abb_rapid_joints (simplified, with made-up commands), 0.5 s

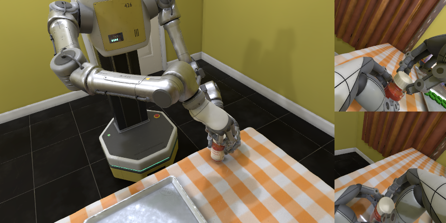R joints 76 25 -58 51 -109 55 -155, 792 40 105, -8 20 -98, 95 31 -1, 31, tips 14 24 134, 26 73 135, 6 70 135, -11 44 67. L joints 28 9 -24 86 -4 -36 100, 787 47 53, 50 -78 -38, -84 -54 -1, 35, tips 14 -25 134, 25 -76 135, 7 -77 135, -11 -74 131. Torso joints 611. Camera 1152 -303 598, -71 34 -62, 48 87 -7
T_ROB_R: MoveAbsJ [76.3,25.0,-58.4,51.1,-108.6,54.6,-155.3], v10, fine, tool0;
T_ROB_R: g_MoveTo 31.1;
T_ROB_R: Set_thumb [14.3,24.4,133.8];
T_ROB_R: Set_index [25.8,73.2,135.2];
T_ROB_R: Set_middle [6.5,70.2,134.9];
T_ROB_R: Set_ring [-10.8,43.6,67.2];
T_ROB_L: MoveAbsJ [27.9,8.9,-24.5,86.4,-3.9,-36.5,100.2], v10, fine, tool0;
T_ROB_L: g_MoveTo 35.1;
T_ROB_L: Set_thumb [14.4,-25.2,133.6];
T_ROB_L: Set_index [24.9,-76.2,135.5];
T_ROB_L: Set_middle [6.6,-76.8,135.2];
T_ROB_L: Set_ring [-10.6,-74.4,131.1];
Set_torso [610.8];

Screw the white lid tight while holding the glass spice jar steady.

T_ROB_R: MoveAbsJ [82.8,20.7,-65.6,57.0,-132.6,74.7,-94.9], v60, fine, tool0;
T_ROB_R: g_MoveTo 15.9;
T_ROB_R: Set_thumb [16.4,52.4,125.7];
T_ROB_R: Set_index [23.3,58.4,131.3];
T_ROB_R: Set_middle [6.3,58.1,129.6];
T_ROB_R: Set_ring [-10.8,45.2,61.1];
T_ROB_L: MoveAbsJ [27.8,8.7,-24.4,85.8,-4.0,-36.2,100.3], v10, fine, tool0;
T_ROB_L: g_MoveTo 20.6;
T_ROB_L: Set_thumb [13.5,-65.4,117.6];
T_ROB_L: Set_index [22.1,-51.8,127.4];
T_ROB_L: Set_middle [6.1,-62.8,130.4];
T_ROB_L: Set_ring [-10.4,-68.0,129.9];
